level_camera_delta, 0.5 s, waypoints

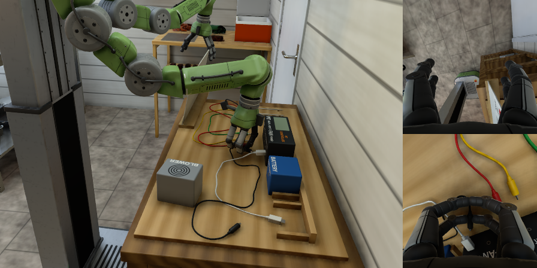R 134 507 931, -10 99 2, 56 4 83, 0, tips 18 -5 131, 18 5 132, -18 10 129, -18 -10 129. L -4 366 1618, -12 98 15, 91 17 -37, 126, tips 18 74 147, 18 -74 147, -18 -74 147, -18 74 147. Base. Camera 535, 1 44 90, 100 -3 0

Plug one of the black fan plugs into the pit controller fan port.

R486488500482448512500t500513490i500477482m500481488r500519488 L500500500501501501500 B500500500
